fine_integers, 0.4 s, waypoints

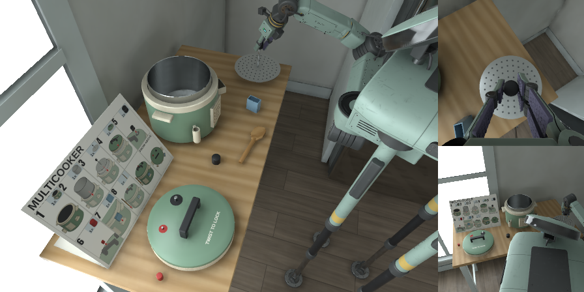R 717 -168 166, 42 -6 -91, -15 -99 0, 24. Base. Camera 101 776 911, 41 -46 -79, -74 -67 0
71726,-16844,16550,30288,-2217,6698,2424,0,0,0

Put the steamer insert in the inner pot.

73276,-7182,29968,30686,107,6801,0,-12,18,1
